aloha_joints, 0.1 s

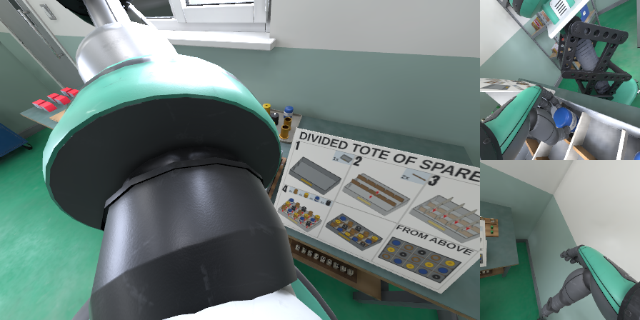R joints 10 124 32 102 117 -79 28, 418 -310 527, 0 0 -100, 100 0 0, 96, tips 15 -12 123, 21 106 124, 4 106 125, -13 107 122, -28 104 102. L joints 28 128 -86 126 -18 48 38, 124 386 71, 1 -10 -99, -12 99 -10, 23, tips 15 -20 124, 15 -72 125, 6 -45 63, -11 -43 56, -22 -42 51. Torso joints 282. Base. Head 71 48. Camera 62 75 532, 15 63 -76, 94 -33 -8
[0.495, 2.228, -1.494, 2.195, -0.314, 0.839, 0.668, 0.24, 0.015, -0.020, 0.124, 0.015, -0.072, 0.125, 0.006, -0.045, 0.063, -0.011, -0.043, 0.056, -0.022, -0.042, 0.051, 0.171, 2.162, 0.552, 1.788, 2.034, -1.382, 0.489, 1.00, 0.015, -0.012, 0.123, 0.021, 0.106, 0.124, 0.004, 0.106, 0.125, -0.013, 0.107, 0.122, -0.028, 0.104, 0.102, 0.282, 0.000, 0.000, 0.000, 1.234, 0.844]

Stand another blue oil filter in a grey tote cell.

[0.492, 2.201, -1.503, 2.180, -0.316, 0.822, 0.659, 0.09, 0.016, -0.032, 0.122, 0.016, -0.062, 0.123, 0.006, -0.045, 0.063, -0.011, -0.043, 0.055, -0.022, -0.042, 0.051, 0.170, 2.162, 0.552, 1.788, 2.034, -1.382, 0.489, 1.00, 0.015, -0.012, 0.123, 0.021, 0.106, 0.124, 0.004, 0.106, 0.125, -0.013, 0.107, 0.122, -0.028, 0.104, 0.102, 0.282, 0.000, 0.000, 0.000, 1.233, 0.844]
